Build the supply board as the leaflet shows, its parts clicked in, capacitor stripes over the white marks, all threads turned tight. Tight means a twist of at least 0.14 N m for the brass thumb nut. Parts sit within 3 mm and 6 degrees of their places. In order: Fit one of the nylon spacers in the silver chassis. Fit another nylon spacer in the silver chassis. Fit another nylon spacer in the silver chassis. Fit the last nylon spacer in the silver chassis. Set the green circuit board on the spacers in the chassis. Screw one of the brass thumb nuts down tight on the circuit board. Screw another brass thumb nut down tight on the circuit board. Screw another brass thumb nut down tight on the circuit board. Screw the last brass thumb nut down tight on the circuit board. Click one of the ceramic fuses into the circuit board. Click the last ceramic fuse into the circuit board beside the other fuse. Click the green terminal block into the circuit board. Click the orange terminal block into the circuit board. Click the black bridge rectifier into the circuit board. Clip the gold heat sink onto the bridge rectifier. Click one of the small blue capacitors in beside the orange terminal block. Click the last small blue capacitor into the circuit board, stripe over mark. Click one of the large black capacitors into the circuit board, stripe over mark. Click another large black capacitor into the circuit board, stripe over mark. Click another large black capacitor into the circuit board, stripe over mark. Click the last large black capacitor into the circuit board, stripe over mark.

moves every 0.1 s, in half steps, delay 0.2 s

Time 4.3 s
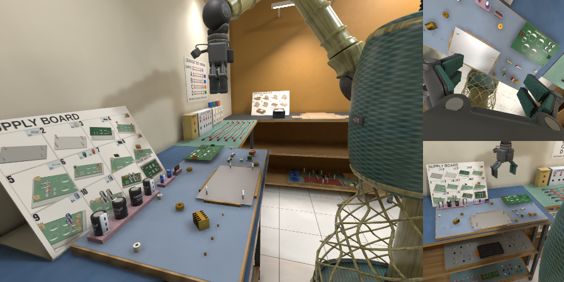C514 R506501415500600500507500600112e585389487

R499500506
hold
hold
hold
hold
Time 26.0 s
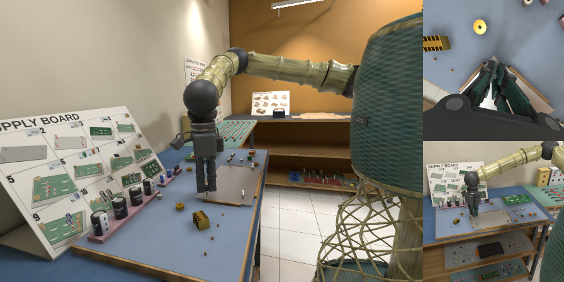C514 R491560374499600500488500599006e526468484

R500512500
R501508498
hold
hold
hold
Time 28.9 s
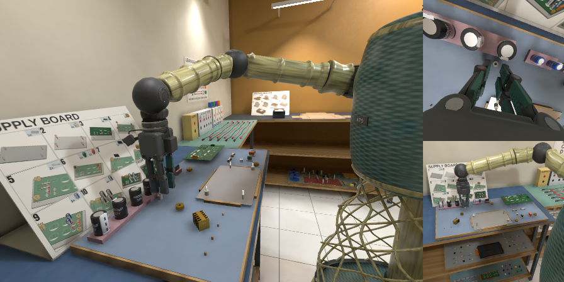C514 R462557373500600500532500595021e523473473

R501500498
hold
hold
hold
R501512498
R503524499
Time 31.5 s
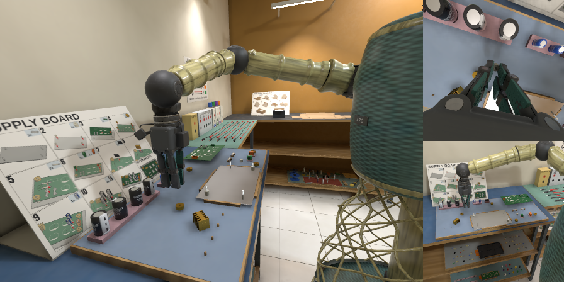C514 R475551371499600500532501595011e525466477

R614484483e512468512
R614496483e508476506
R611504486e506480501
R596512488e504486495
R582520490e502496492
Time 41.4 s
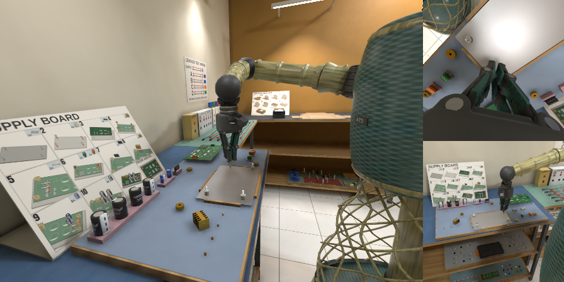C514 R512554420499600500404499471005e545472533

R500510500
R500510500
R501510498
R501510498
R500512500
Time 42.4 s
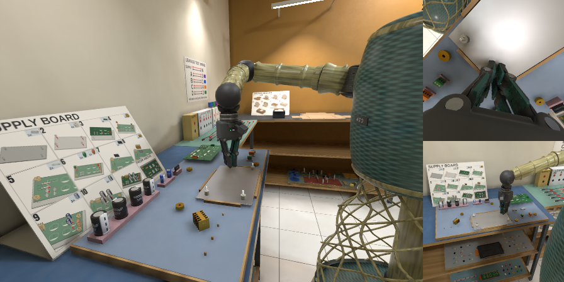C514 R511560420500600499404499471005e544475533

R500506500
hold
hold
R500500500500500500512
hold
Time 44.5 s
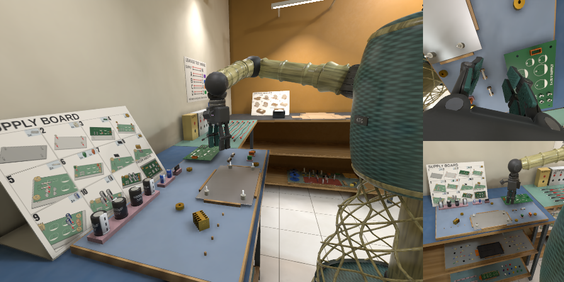C514 R501549445500600499454501589052e559468548

R478498556503598499500e525496523
R478500556501598498500e524496520
R476500555500598500500e524494520
R475502557502598501500e524494520
R475504557502598501500e522498519
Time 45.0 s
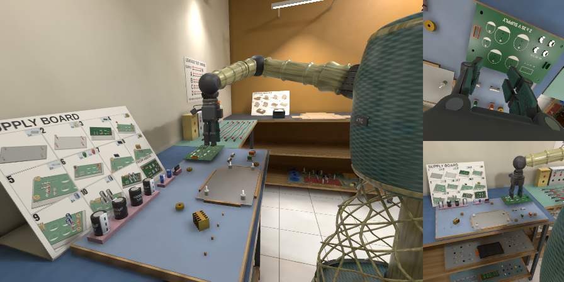C514 R494549461500600499546501589052e566466554

R474506561500600500500e524500520
R475506563500598500500e521500517
R475510561502594501500e517502515
R476514555502586501500e516504514
R479518550502574501500e509506509
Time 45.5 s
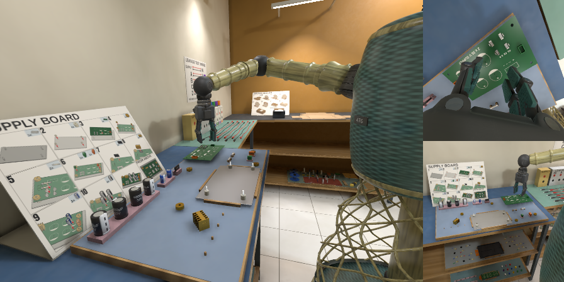C514 R487551478500600500599500516052e572466559

R486522535500556500500
R490522522500540500500
R496516509502520501500
R499508502502506501500
hold
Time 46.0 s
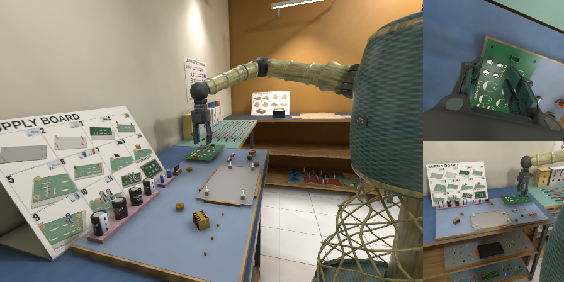C514 R483556487500600500595500469052e573468561

hold
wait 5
R499500497
hold
hold
R501498498
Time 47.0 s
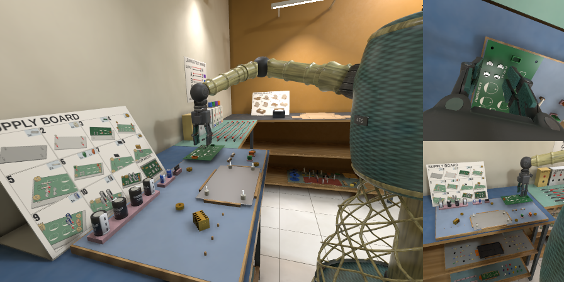C514 R483557486500600500595500469052e573468560

hold
R501500498
R501512498
R501522498
R500518500
R500508500
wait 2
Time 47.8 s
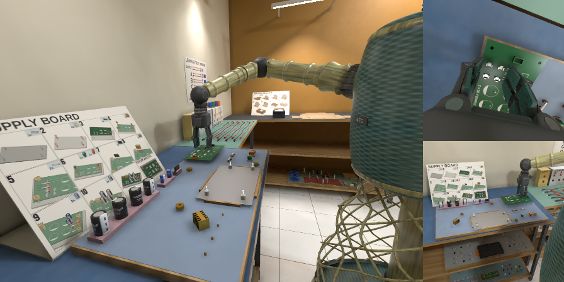C514 R483560486500600500595500469052e572469560

R501500498499500502481
Re503506504
hold
hold
hold
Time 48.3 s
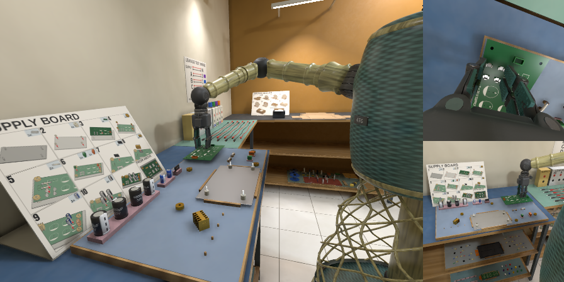C514 R484561486499600500595501469037e573469561

hold
R503482495500494500500
R505464485500484500500
R512452457500464500500e494486490
R521452428501442498500e481484480
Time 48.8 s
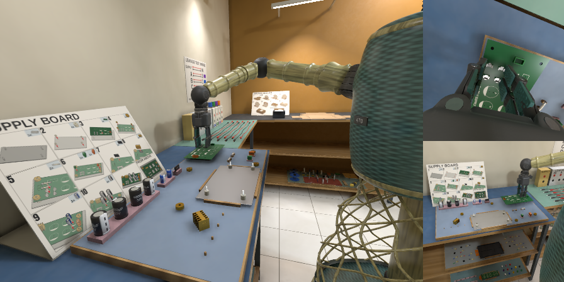C514 R484558486499600500596501472037e573469561

R527460406501426498500e470482470
R531466393498418499500e463484462
R533476389498412499500e460488459
R533480389498408499500e455492454
R532486387498404499500e452494451
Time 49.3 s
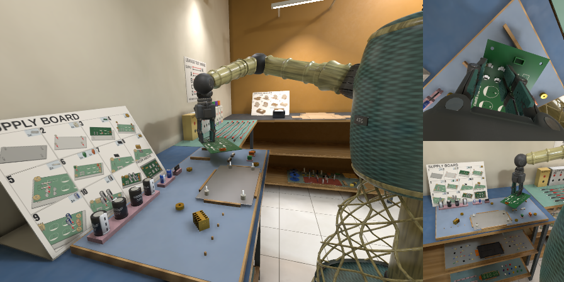C514 R491547460499600500590501543037e565463552

R531490388500404500500e449496445
R533492389500404500500e449498440
R532494391498404499500e451498439
R532498391498404499500e449506434
R533500389500402500500e446512428
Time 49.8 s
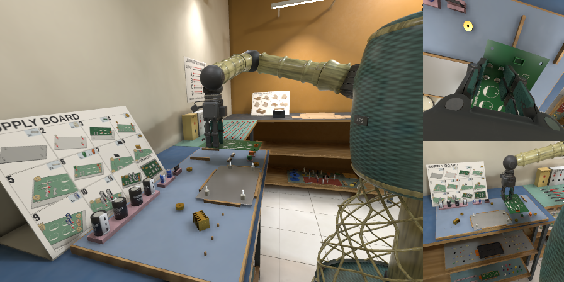C514 R499544432499600500528500596037e553462539

R533504389500404500500e447512424
R533508387498406499500e449510416
R532510387500410500500e451514412
R532512391500416500500e453518412
R527518405500428500500e461520419
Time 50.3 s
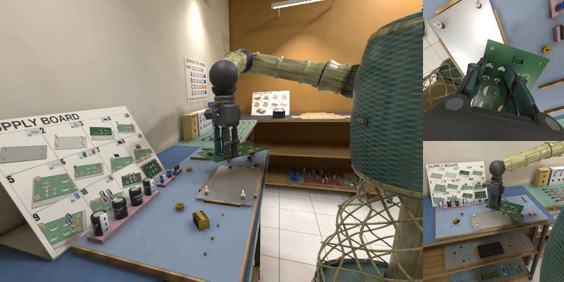C514 R509546398499600500433500575037e536465513

R522520420498442499500e469518430
R518524444498458499500e478520448
R510526465499472502500e486518469
R505520485499486502500
R502508496
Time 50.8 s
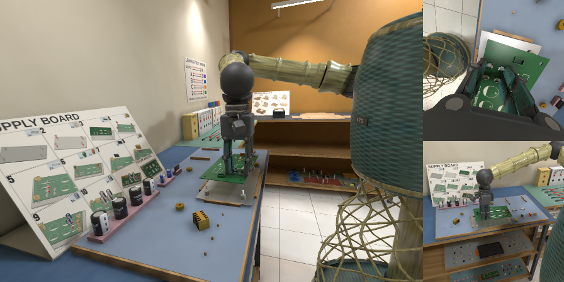C514 R515552379500600499405500533037e528470496

hold
hold
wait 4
R500500500
R499504502
R499508502501498498500
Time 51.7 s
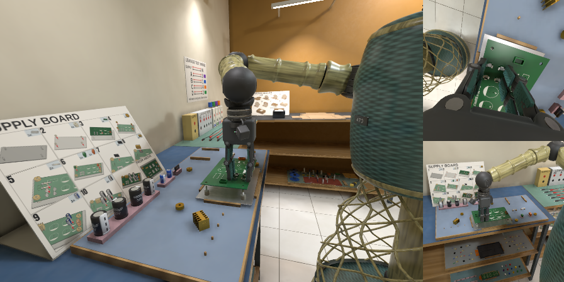C514 R515553378499600499405500531037e528471496

R502510501
R502510501
R501508498
R500508500
R500510500
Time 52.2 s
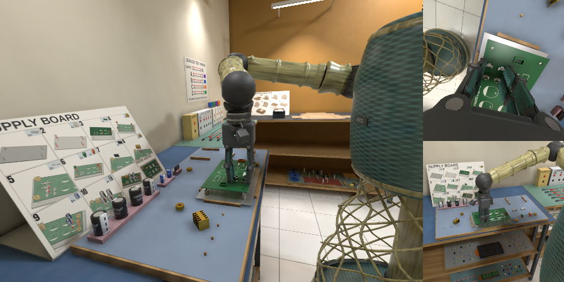C514 R515556378500600499405500531037e527472496

R500508500
R501508498
R501510498e497510496
Re498508499
hold
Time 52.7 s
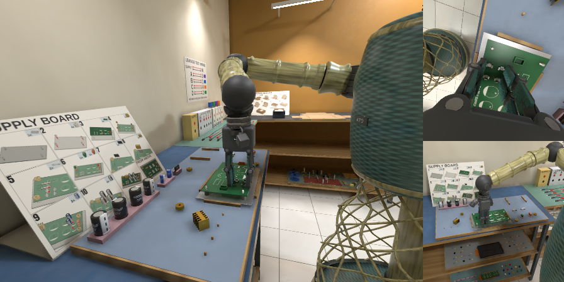C514 R515559378500600499405500531037e527473495

hold
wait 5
R500500500500500500510
hold
hold
hold
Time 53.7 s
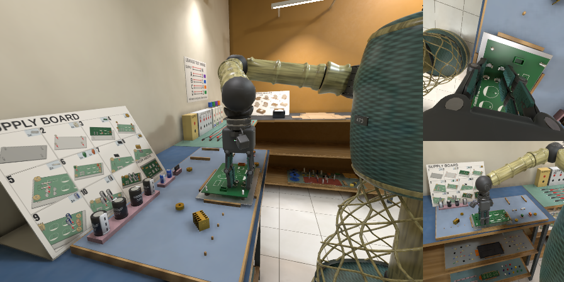C514 R515559378500600499405501531047e527474495

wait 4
R502500501
hold
hold
R496482503500496500500
R489466510500486500486
R469464532500460500500e511492532
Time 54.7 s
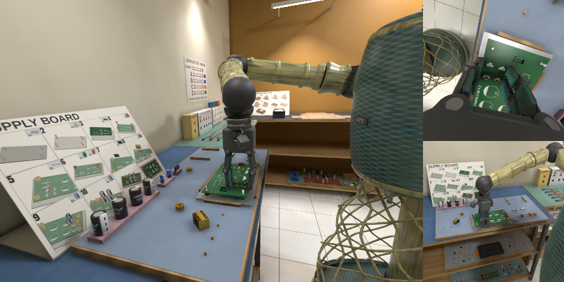C514 R515559379500600499405500531047e527474495

R449472556500436500500e515506552
R440482567500424500500e516514554
R439488564500420500500e516514550
R440492560500418500500e515518547
R443496559502418501500e513520542
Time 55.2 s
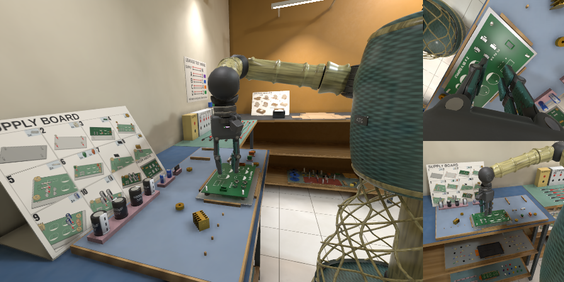C514 R503551391500600499402500479033e531474508

R445500560501418503500e513518537
R442504561499420502500e514516535
R443506559500420500500e513518533
R440510562502420501500e512520530
R440514560501424503500e511522527
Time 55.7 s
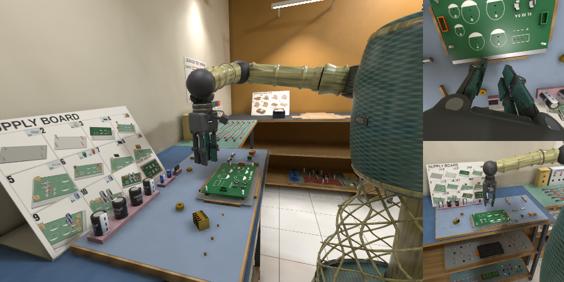C514 R487551408500600499445499417033e535479519

R451520552499436502500e508524521
R465526537500454500500
R480524519501472503500
R493514506
R500504500
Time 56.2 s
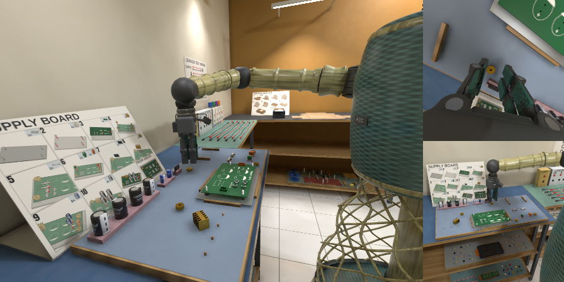C514 R474556422500600499500499400033e537484523

hold
R500502500
hold
hold
hold
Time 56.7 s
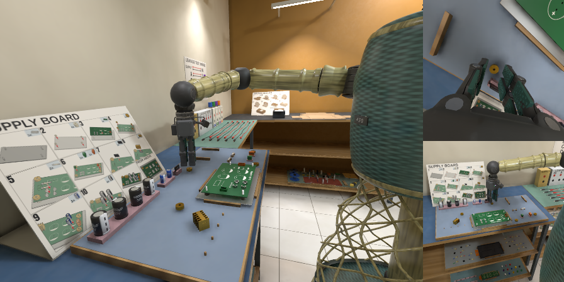C514 R474557422499600500503500400033e537485524

R501510498
R502520496
R500524496
R499522497e498514499
R500514500e498514499
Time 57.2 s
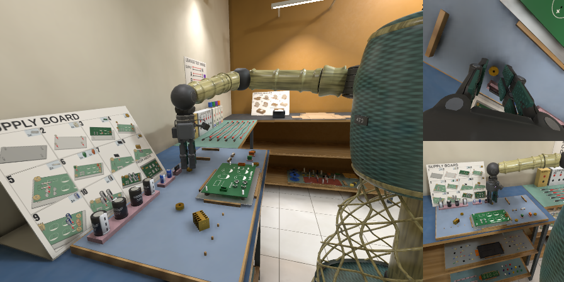C514 R474560422499600500502500400033e537485523

hold
R500500500
R500500500500500500479
R500500500
hold
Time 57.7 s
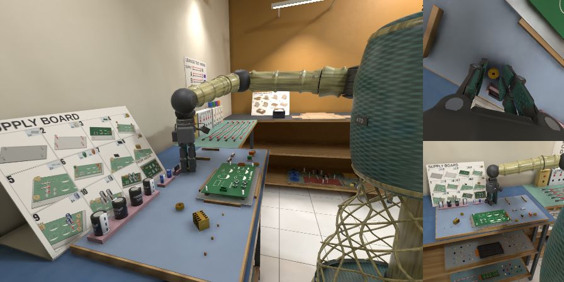C514 R474563422499600500502500400033e537488523

hold
hold
hold
R502480496500494500500
R505460489500488500500
R514442462500474500500e491476478
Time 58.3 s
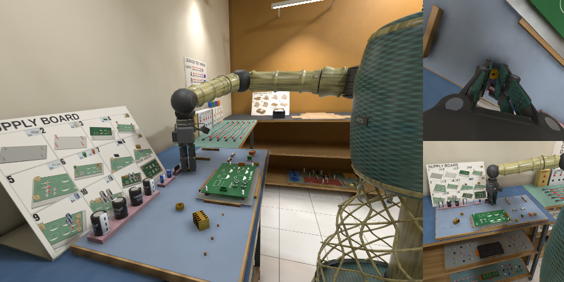C514 R474563422499600500503500400017e537487523

R525438432501460498500e483474461
R536448406503450499500e475476441
R541462391500444500500e470482428
R543480385500440500500e468494423
R542494387500442500500e468504418
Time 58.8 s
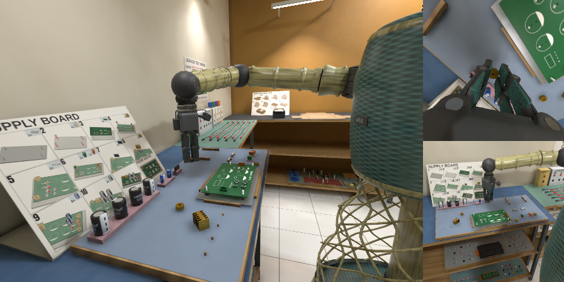C514 R480548405499600500537500407017e531480511

R538508396498450499500e472508423
R533518412498458499500e479510432
R523522438500470500500e485514448
R514526462500480500500e490520471
R506520483498490499500e494516488
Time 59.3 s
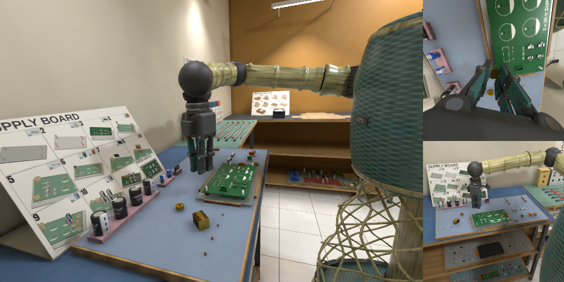C514 R489549379500600500574500432017e525481494

R503512495
hold
hold
hold
hold
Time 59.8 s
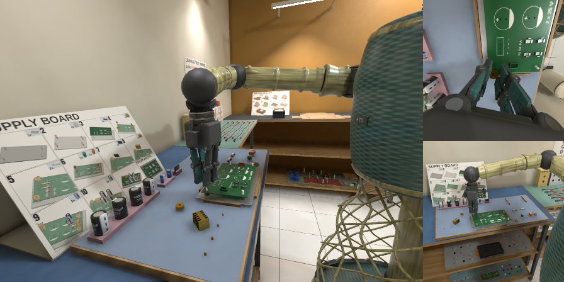C514 R491553374500600500580500440017e524484489

hold
R502502501
R503504499
R501506498
R501510498
R500512500
R500510500
R500500500
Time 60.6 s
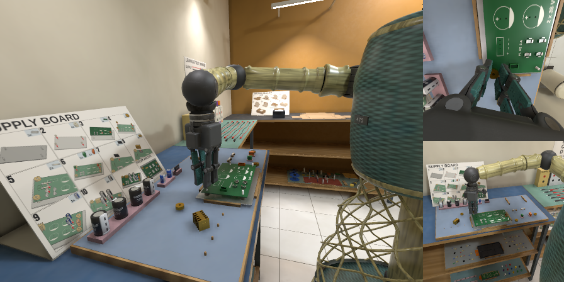C514 R492555374500600500580500440017e524485489

hold
hold
hold
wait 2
R501500503
R500502504501500503500
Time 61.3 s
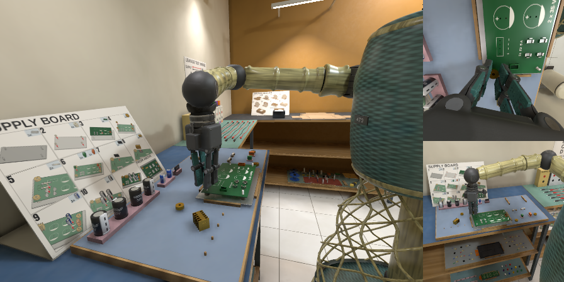C514 R492555374500600500580500440017e524484489

R496502503
R496502500500500500500
R497502496
R500502496
R503502495
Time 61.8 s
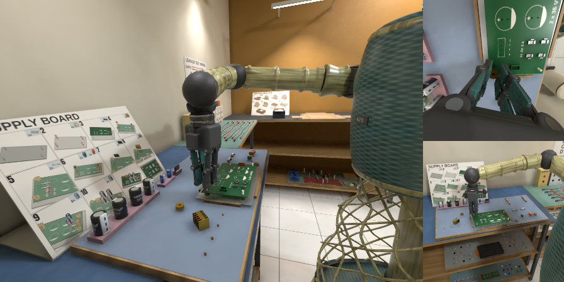C514 R491555374499600500580500440017e524484489

R504502497
R504500500
R504500502
R503498504
R501498503
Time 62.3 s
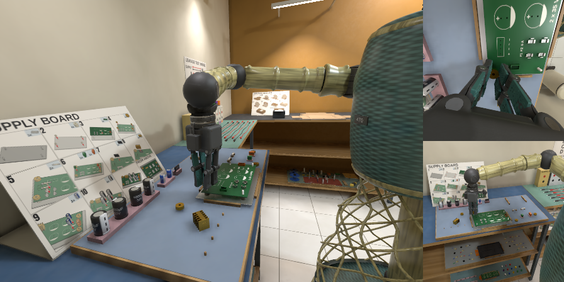C514 R491555374499600500580501440017e524484489

hold
R501500498
hold
hold
hold
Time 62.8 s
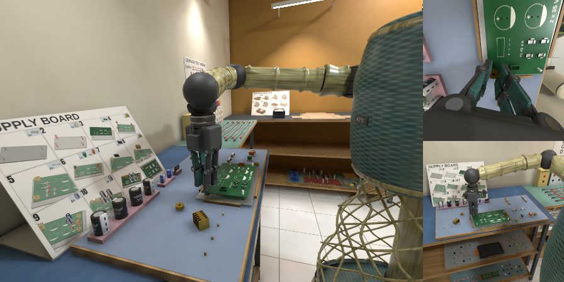C514 R491556374499600500580501440017e524484489

R499500502
R499502502
R499504502
R500508500
R502508501
R502508501e500510504
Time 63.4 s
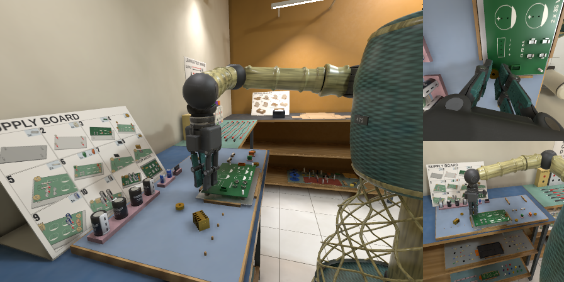C514 R491557374499600500580500440017e524484489

hold
hold
R500500500500532500500
R500498500500568500500e500494496
R500498500500588500500e500498500
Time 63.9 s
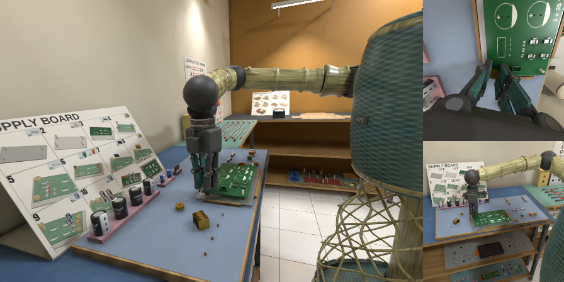C514 R491557374499600500578500437017e524486490

R500498500500596500500
R500498500500600500500e501486498
R500498500500600500500e501492498
R500498500500600500500e501490498
R500498500500600500500e501490498
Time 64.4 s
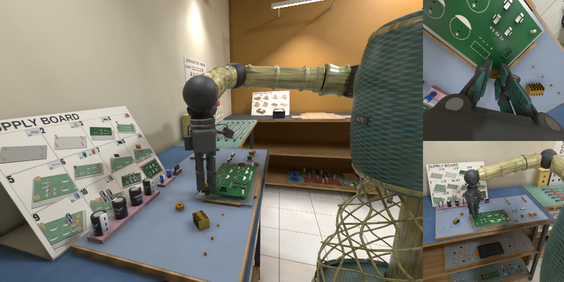C514 R491557374500600500492500400017e524483489

R500498500500602500500e502488501
R502498501499600502500e502488501
R502498501499600502500
R502498501500602500500e502484496
R502498501500600500500e502486496
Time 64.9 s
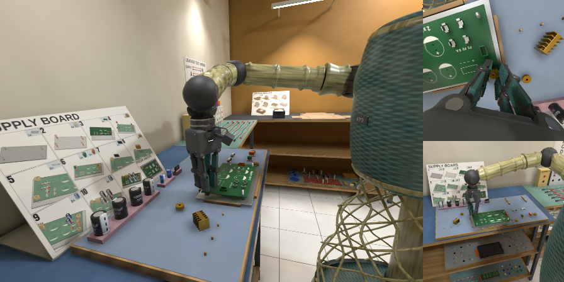C514 R491557374499600500413499450017e524479488

R502498501500600500500e502486496
R502498501500600500500e502486496
R502498501500600500500e502484496
R502498501500600500500e502484496
R502498501500602500500
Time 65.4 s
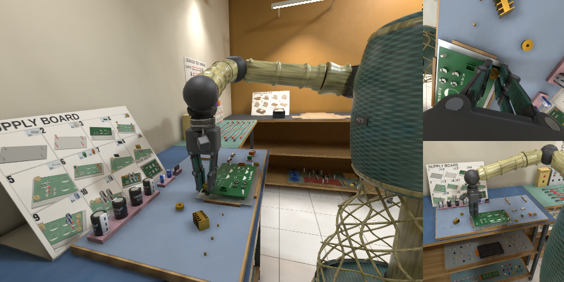C514 R491557374499600500409499543017e525475487

R502498501500600500500e503480495
R502498501500600500500e504482497
R503498499500600500500e503484495
R503498499500600500500
R503498499500600500500e504474491
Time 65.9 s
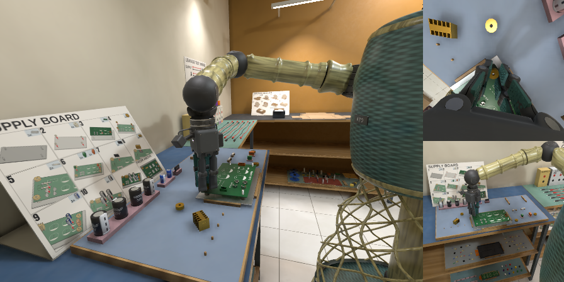C514 R491557374499600500475500597017e525471486

R503498499500602500500e503480493
R503498499500600500500e504480495
R503498499500600500500e504476491
R503498499499600502500e506474492
R503498499499592502500
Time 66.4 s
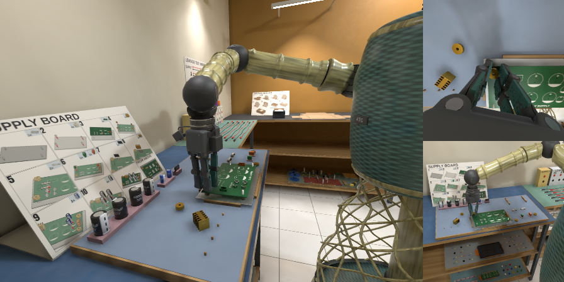C514 R491557374500600500572500569017e526464484

R503498499500582500510e505476489
R503498499500536500500
R503496499500474500500
R500498500500432500500e496520509
R500500500500410500500e494530513
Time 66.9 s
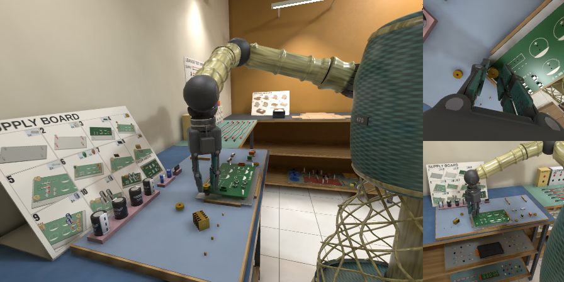C514 R492557374499600500596501526027e527460482

R500500500500402500500e494530513
R500498500500400500500
R502500501501398498500e495524506
R500500500502398501500e495526506
R499500502502400501500e497522507
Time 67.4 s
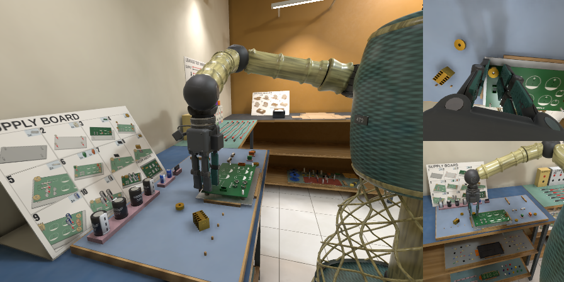C514 R492557374499600500541501591027e526465485

R500500500500400500500e497520507
R501500498500400500500e497522507
R500500500500400500500
R500502500501400498500e497520505
R500498500502400501500e496520503
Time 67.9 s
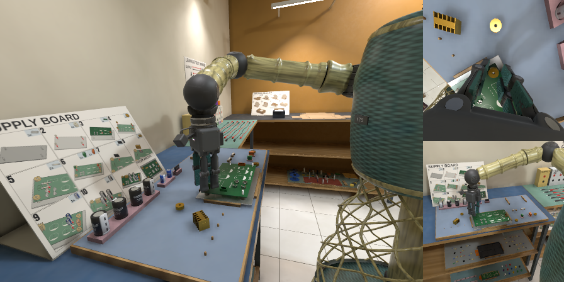C514 R492557374499600500448500586027e525472487

R500500500502400501500e497520505
R500500500500400500500
R500502500501400498500e498516504
R500500500500400500500
R500500500500400500500e498516504
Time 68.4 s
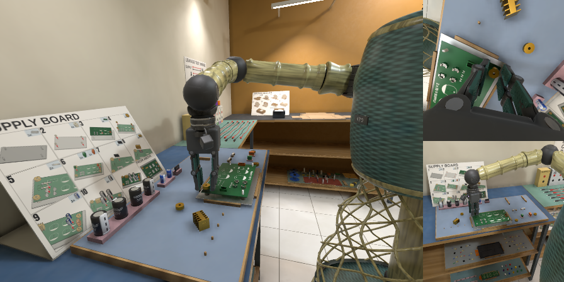C514 R492557374500600500400500496027e524478488

R500498500502400501500
R498500499500400500500e499512502
R499500497500398500500e498520504
R500500500500400500500
R500498500500402500500e499508502
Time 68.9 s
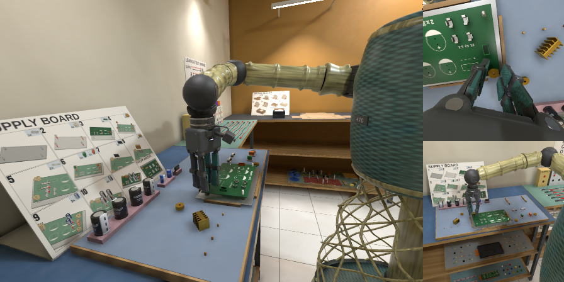C514 R491557374499600500447499415027e524482489

R501498498502398501500e499512502
R500502500502398501500e499512502
R500502500501400498500e499512502
R502502501501400498500e499512502
R503502499500408500486e499510502
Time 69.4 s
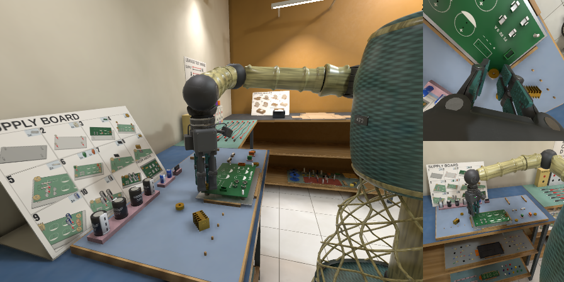C514 R491557374499600500539500408027e524484489

R501500498500426500500
R500498500500450500500e499504497
R500498500500476500500
hold
hold
